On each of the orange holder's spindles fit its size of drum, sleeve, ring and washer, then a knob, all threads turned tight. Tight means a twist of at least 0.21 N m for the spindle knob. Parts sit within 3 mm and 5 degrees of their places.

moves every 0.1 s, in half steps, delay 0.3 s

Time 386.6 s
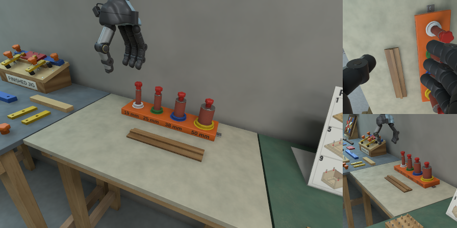C529 R463536393500600500551500586074t500450676i530548678m500548678r470548678e431391311

hold
hold
hold
hold
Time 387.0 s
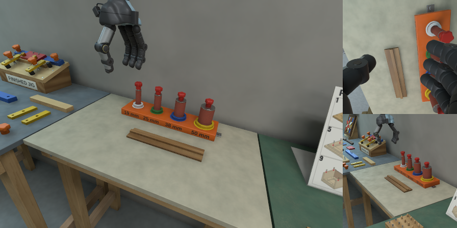C529 R463536393500600500552500586074t500450676i530548678m500548678r470548678e431391311

done
